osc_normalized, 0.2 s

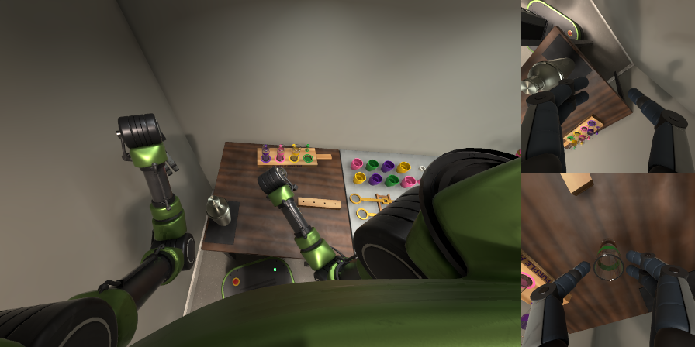R 425 -178 102, 0 0 -100, -76 65 0, 50, tips 0 -34 145, 12 33 146, -12 33 146. L 536 200 322, 0 0 -100, 90 43 0, 56, tips 0 37 146, 12 -35 146, -12 -35 146. Base. Head -15 60. Camera 97 -18 885, 48 -13 -87, -27 -96 0

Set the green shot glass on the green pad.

[0.001, 0.004, -0.014, 0.000, 0.000, 0.000, 0.19, 0.000, 0.000, 0.000, 0.000, 0.000, 0.000, 0.000, 0.000, 0.000, 0.000, 0.000, 0.000, 0.000, 0.000, 0.000, 0.11, 0.000, 0.000, 0.000, 0.000, 0.000, 0.000, 0.000, 0.000, 0.000, 0.000, 0.000, 0.000, 0.000, 0.000]
